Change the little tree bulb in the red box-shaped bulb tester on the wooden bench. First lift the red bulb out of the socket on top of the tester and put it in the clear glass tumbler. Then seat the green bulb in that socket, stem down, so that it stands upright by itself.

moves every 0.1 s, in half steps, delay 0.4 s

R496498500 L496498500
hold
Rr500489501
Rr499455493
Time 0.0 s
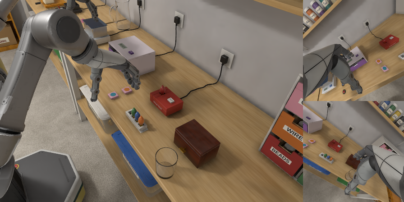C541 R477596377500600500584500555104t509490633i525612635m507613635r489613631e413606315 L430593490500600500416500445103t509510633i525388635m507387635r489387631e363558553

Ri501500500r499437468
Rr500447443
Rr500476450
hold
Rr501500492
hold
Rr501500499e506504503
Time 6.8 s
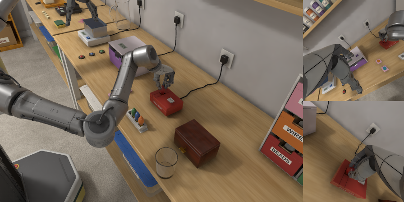C541 R519661467500600500584500555012t516535634i526563635m506563636r489543571e461639377 L430593490500600500416500445103t509510633i525388635m507387635r489387631e363558553

Rt501511497i499497498m500494498r500500497
Rt501509497m500495498
Rt501508498r500500497
Rt501508498r500500497
Rt501508498r500500497
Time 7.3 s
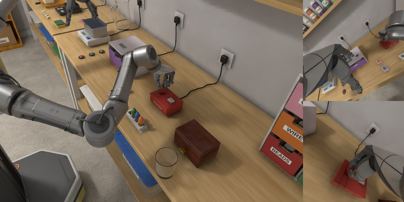C541 R519661467500600500584500555010t516535634i526560636m507562635r489543571e461639377 L430593490500600500416500445103t509510633i525388635m507387635r489387631e363558553

Rt501508498m499495498r500500497
Rt501509498r500501497
R496488500t501509498m500494498r500501497
R498474500t501509497r500501497
R498452498t501508498i499496499m500494497
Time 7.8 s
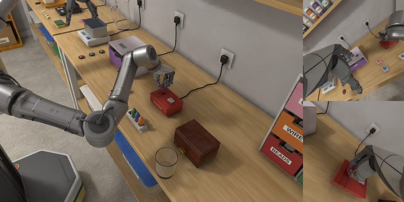C541 R519661467500600500584500555008t516536634i526559635m507561636r489544566e461639377 L430593490500600500416500445103t509510633i525388635m507387635r489387631e363558553

R496432496500502500500t501509498m499493497r500501498
R496422482500504500500t500509498 L496498500
R496420458500508500500t501510497r500502499
R496436432500510500500
R496462410500510500500t501510497e480472432
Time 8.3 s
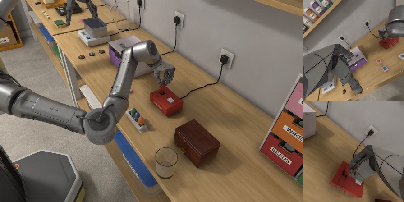C541 R519654466500600500584500555007t516537634i526559635m507561636r489545561e461636377 L430593490500600500416500445103t509510633i525388635m507387635r489387631e363558553

R497484398500512500500t500510497
R497494396500512500500t500510497
R495496398500512500500t500510497
R495498398498514500500t500510497
R497498398498514500500t500510497m500493496
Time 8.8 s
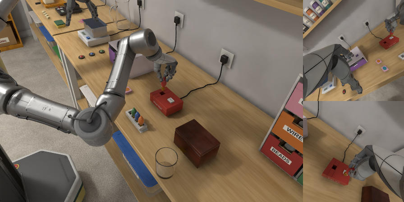C541 R519639449500600500588500548007t516537634i526559635m506561636r489547560e460627367 L430593490500600500416500445103t509510633i525388635m507387635r489387631e363558553

R497498398500514502500t500510497
R495498396500514502500t500510497
R495498396500514500500t500510497
R497496396498514500500t500510497
R497496396498514500500t500510497
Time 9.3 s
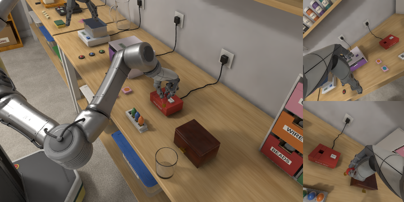C541 R519639421501600500593499536007t516537634i526559635m506561636r489547560e448621345 L430593490500600500416500445103t509510633i525388635m507387635r489387631e363558553

R495498400500512500500t500510497e446468459
R495500400500510500500t500510497e461520465
R495506400498510500500t500510497e471554470
R496512406498510500500t500510497
R496518428498508500500t499510497
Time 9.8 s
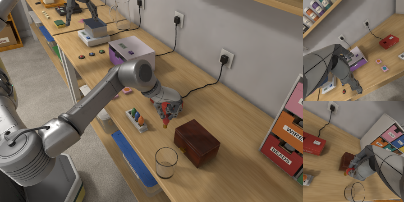C541 R519638392500600501597500524007t516537634i526559635m506561636r489547560e431608327 L430593490500600500416500445103t509510633i525388635m507387635r489387631e363558553

R494524456t499510497
R494520480t499510497
Rt499510497
Rt499510497
R496498500t499510497
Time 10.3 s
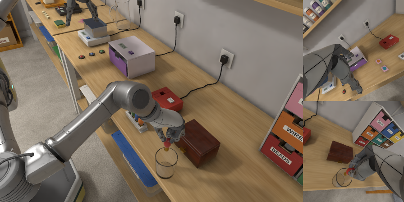C541 R518641369501600501599499516007t516537634i526559635m506561636r489547560e422618319 L430593490499600500416500445103t509510633i525388635m507387635r489387631e363558553

Rt499510497
R496508500t499510497
R496524500t499510497
R496540502t499510497
R496554502t499510497
R496556500t499510497
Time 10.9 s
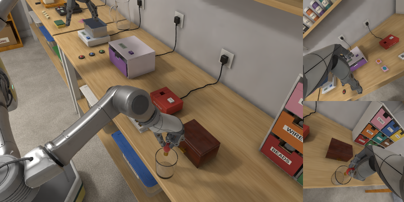C541 R518643367501600500599499516007t516537634i526559635m506561636r489547560e421621318 L430593490500600500416500445103t509510633i525388635m507387635r489387631e363558553

R496550500t499510497
R496540500t499510497
R496530500t499510497
R496518500500500500500t499505498i500498499m500496498
Rt500501500i500499500m500499500
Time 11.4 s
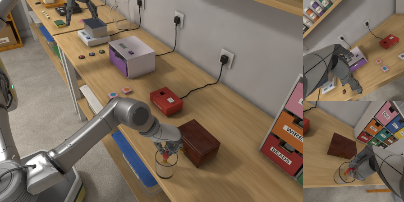C541 R518655367500600500599500516007t516537634i526559635m506561636r489547560e419627318 L430593490500600500416500445103t509510633i525388635m507387635r489387631e363558553

Rt500499500i500501500m500501500
Rm500501500
Rt500499500i500502500m500501500
Ri500502500m500501500
Rt499497500i500504500m500504500
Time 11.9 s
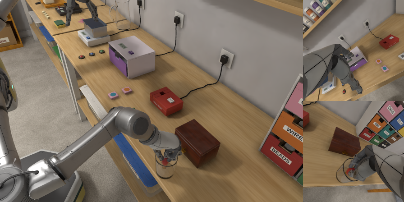C541 R518663367500600500599500516008t516536634i526559635m506561636r489547560e418631318 L430593490500600500416500445103t509510633i525388635m507387635r489387631e363558553

hold
Rt500499500i500504500m500504500r500499503
hold
Rt500501500m500503500
Rt500501500m500503500
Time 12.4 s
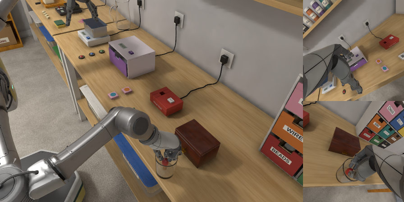C541 R518663367500600500599500516012t516535634i526561635m506563636r489547560e418631318 L430593490500600500416500445103t509510633i525388635m507387635r489387631e363558553

hold
hold
hold
hold
hold
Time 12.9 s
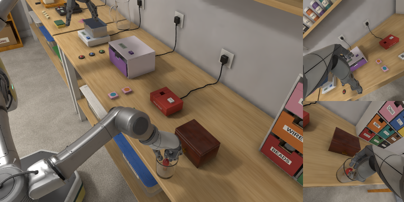C541 R518663367500600500599500516017t516534634i526566635m506567635r489546563e418631318 L430593490500600500416500445103t509510633i525388635m507387635r489387631e363558553

hold
R498482500
R496464502
R493442509500498500500i500501500m500500501r500499501
R488428519500496500500t500498500i500503500m500501500r500498504e510454503
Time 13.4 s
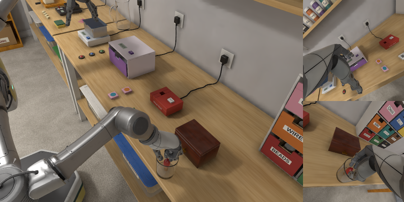C541 R518663367500600500599500516017t516534634i526566635m506568635r489546563e418631318 L430593490500600500416500445103t509510633i525388635m507387635r489387631e363558553

R476440546500492500500t499495500i500506500m500504500r500499505e515458507
R462464574500488500500t499492500i500509500m501507499r500499506
R458482588500486500500t499493500i500508500m501507500
R456492590500484500500r500499503
R456498592500484500500
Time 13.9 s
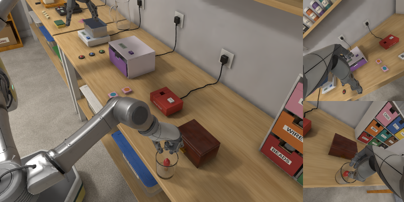C541 R517652369500600501599500517018t516534634i526567635m506569636r489545564e419625318 L430593490500600500416500445103t509510633i525388635m507387635r489387631e363558553

R454498592500484502500t500499500
R454498592502482502500
R454498592502482500500
R454498592502482500500
R456498592502484500500
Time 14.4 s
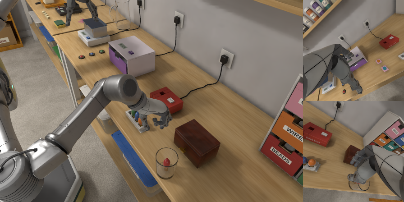C541 R508647389501600500596500529035t514526634i526577635m507577635r489543571e424619321 L430593490499600500416500445103t509510633i525388635m507387635r489387631e363557553

R456506594502484502500
R458518590502486502500
R464538573502488500500
R472552551502492500500
R484548527
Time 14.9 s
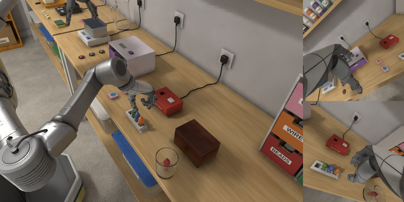C541 R495647417500600499589500545036t514525634i526577635m507577636r489543571e432613327 L430593490500600500416500445103t509510633i525388635m507387635r489387631e363557553

R493534511500498500500
R496516502
R496504500
hold
hold
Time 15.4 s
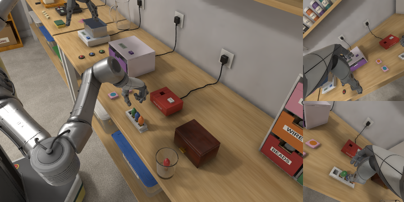C541 R487658434500600500585500552036t514525634i526577635m507577636r489543571e441627337 L430593490500600500416500445103t509510633i525388635m507387635r489387631e363557553

R494510501
R492524501
R494532501
R496536500t500502500i500499500m500498500
R496534500t501506500i500495500m500494500
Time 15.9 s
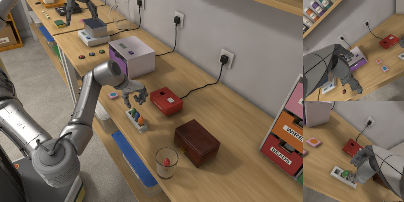C541 R487660434500600500585500553036t514525634i526577635m507577636r489543571e441628337 L430593490500600500416500445103t509510633i525388635m507387635r489387631e363557553

R496526502
R496514500i500495500m500495500
R498502500i500499500m500498500
Rt500506498i499497499m500497498r500500498
Rt500502500i500498500m500498500r500501500
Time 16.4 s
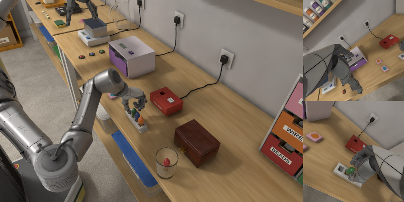C541 R486670435500600500585501553029t515529634i526574635m507573636r489543571e440633336 L430593490500600500416500445103t509510633i525388635m507387635r489387631e363557553

Rt500503500i500496500m500495500r500500501
Rt500501501m500497501r500500501
Rt500503500i500496500m500495500
Rt500501500i500496500m500495500
Rt500499500i500496500m500499500
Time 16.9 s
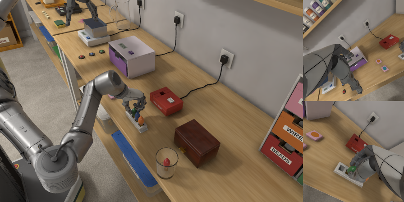C541 R486671435500600500585500553019t516534634i526570635m507568635r489544570e440635336 L430593490500600500416500445103t509510633i525388635m507387635r489387631e363557553

Ri500496500m500501499
Ri500496500
Ri500495500
Rt500504499i499500500m500498500
Rt501508498i499499499m499496499r500500498
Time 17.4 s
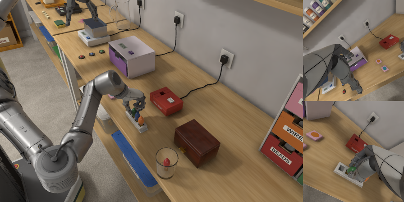C541 R486671435500600500585500553015t516533635i526564635m507564636r489543571e440635336 L430593490500600500416500445103t509510633i525388635m507387635r489387631e363557553

Rt501506498m499497499r500500497
Rt500506499i500497499r500500497
Rt500506499m500496499r500500497
Rt500507499r500500497
Rt500508498i499497499m500495498r500500497
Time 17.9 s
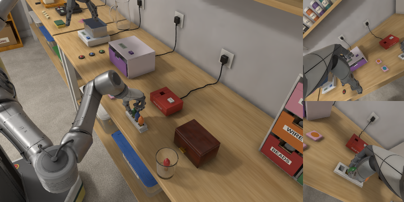C541 R486671435500600500585500553012t516535634i525561635m507565635r489543570e440635336 L430593490500600500416500445103t509510633i525388635m507387635r489387631e363557553

Rt500508498i499496499r500500497
R496496500t500508498m500494498r500501497
R496484500t500509498r500501497
R498466500t500509498
R498446500t500510497r500501498
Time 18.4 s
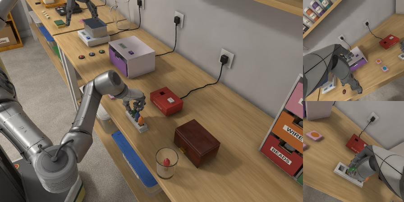C541 R486671435500600500585500553011t516536634i526561635m507564635r489544566e440635336 L430593490500600500416500445103t509510633i525388635m507387635r489387631e363557553

R498432502t500510497
R509420513t500510497r500501499
R525418528t499510497i499496498m500494497r500501499
R544442546t499510497m500493497
R560468561t499510497
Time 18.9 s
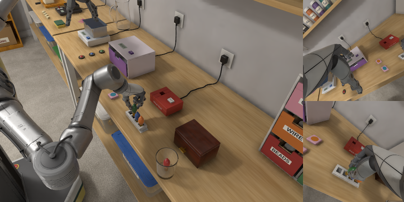C541 R486663435500600500585500553010t516536634i525560635m507564636r489545561e440631336 L430593490500600500416500445103t509510633i525388635m507387635r489387631e363557553

R566486566t499511497
R568494568502500498500t499511497
R566498568t499511497m499493497
R564504567t499511497
R560514561t499511497
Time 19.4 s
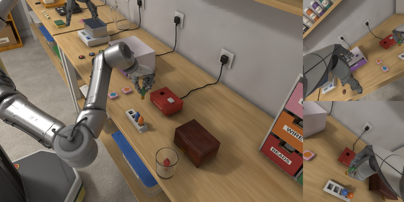C541 R498648446499600499585501553010t516536634i525560635m507564635r489546560e451627350 L430593490500600500416500445103t509510633i525388635m507387635r489387631e363557553

R551524550t499511497
R531530529t499511497
R511530513t499511497
R500518504t498511497
Rt498511497
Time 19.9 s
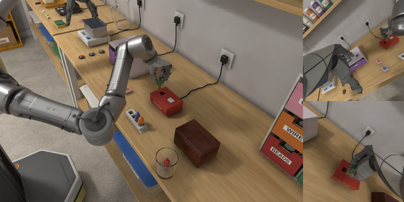C541 R516650463499600500585501553010t516536634i525560635m507564635r489546560e461632372 L430593490500600500416500445103t509510633i525388635m507387635r489387631e363557553

Rt498511496
Rt498511496
R498500500t498511496
R498508500t498510497
R498518502t498510497i500497499
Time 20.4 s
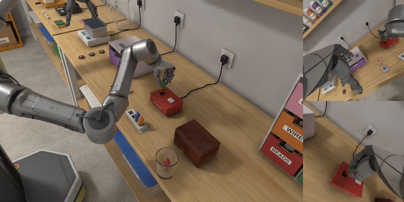C541 R519655466500600500585500553010t516536634i525560635m507564635r489546560e462635377 L430593490500600500416500445103t509510633i525388635m507387635r489387631e363557553

R498524502t497510497
R496526500t497510497
R496526500t497510497m500492496
R496520500t497510497
R496512500t497510497
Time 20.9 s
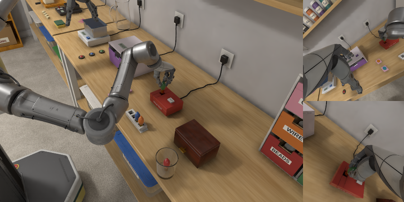C541 R519658467500600500585500553010t516536634i526560635m507564635r489546560e461636377 L430593490500600500416500445103t509510633i525388635m507387635r489387631e363557553

Rt497511497
Rt497511497i499498500
Rt497511497
Rt498508498i499499500m500495498
Rt499503499i500500499m500498499
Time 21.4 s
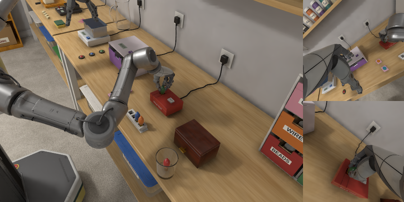C541 R519663467500600500585500553010t516536634i526559634m507564635r489546560e460640376 L430593490500600500416500445103t509510633i525388635m507387635r489387631e363557553

Rt500499500m500501500
Ri501501500
Rm500501500
Rt500499500i500502500m500501500
Rt500497500i500503500m500503500
Rt499493500i500509500m500508500r500499503
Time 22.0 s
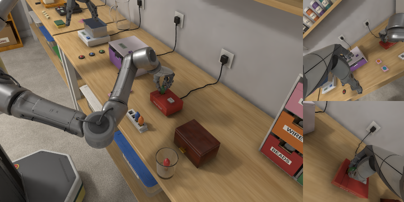C541 R519663467500600500585500553012t516534634i526560634m507564635r489546560e460640376 L430593490500600500416500445103t509510633i525388635m507387635r489387631e363557553

Ri500510501m500507500r500498506
Rt500497500m500504500r500497507
Rt500501500r500498507
Rt500501500i500502500
R498494500i500502500m500501500r500500503
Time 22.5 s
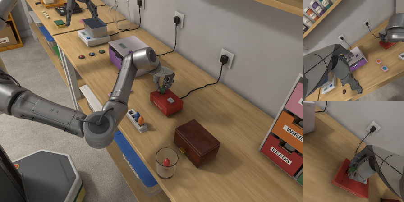C541 R519664467500600500585500553017t515532634i526563635m507567635r489546560e460640376 L430593490500600500416500445103t509510633i525388635m507387635r489387631e363557553

R498482500t499496500i500505500m500504500
R498466500t499493500i500508500m500508500
R496444500t498490500i500510500m500510500r500500501
R492428497
R475416488
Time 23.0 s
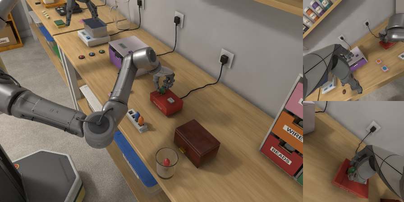C541 R519663467500600500585500553028t515528634i526573635m507573635r489543570e460640376 L430593490500600500416500445103t509510633i525388635m507387635r489387631e363557553

R460414477e502454482
R445430469
R441446465
R451464470
R466478481
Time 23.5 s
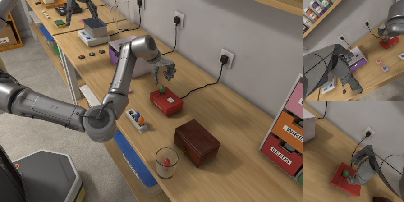C541 R517648466500600500585500553049t513518634i526584635m507584635r489543571e462632376 L430593490500600500416500445103t509510633i525388635m507387635r489387631e363557553

R481490492
hold
hold
hold
hold
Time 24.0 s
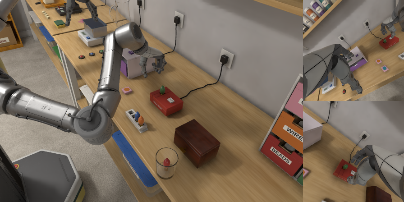C541 R505635458501600501585499553050t513518634i526584635m507584635r489543571e460625368 L430593490500600500416500445103t509510633i525388635m507387635r489387631e363558553

hold
hold
hold
hold
hold
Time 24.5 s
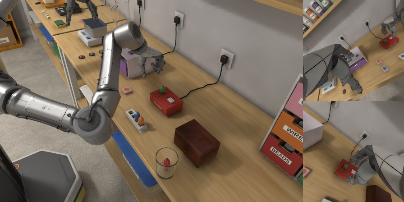C541 R504635457500600500585500553050t513518634i526584635m507584635r489543571e460625367 L430593490500600500416500445103t509510633i525388635m507387635r489387631e363558553

hold
hold
hold
hold
hold
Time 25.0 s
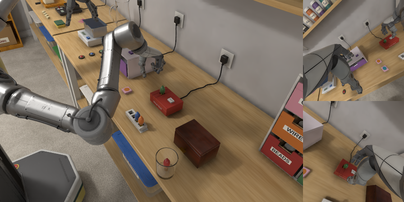C541 R504635457500600500585500553050t513518634i526584635m507584635r489543571e460625367 L430593490500600500416500445103t509510633i525388635m507387635r489387631e363558553

done
